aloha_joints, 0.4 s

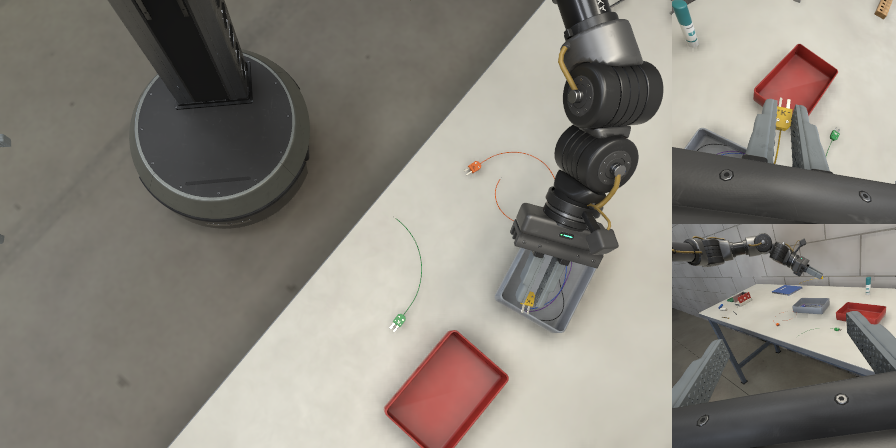R joints 35 41 -26 121 -50 18 -115, 450 -85 1195, 5 100 -7, 100 -5 0, 110. L joints 44 72 -46 74 -38 12 -113, 626 582 1053, 75 -30 -59, -35 -94 4, 15. Torso joints 847. Camera 665 311 1855, -20 1 -98, 9 100 -1
[0.774, 1.255, -0.806, 1.298, -0.660, 0.213, -1.966, 0.13, 0.614, 0.714, -0.459, 2.118, -0.870, 0.323, -2.012, 1.00, 0.847]

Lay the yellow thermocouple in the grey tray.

[0.650, 1.216, -0.816, 1.201, -0.506, 0.302, -2.026, 0.00, 0.614, 0.713, -0.460, 2.118, -0.871, 0.322, -2.012, 1.00, 0.847]
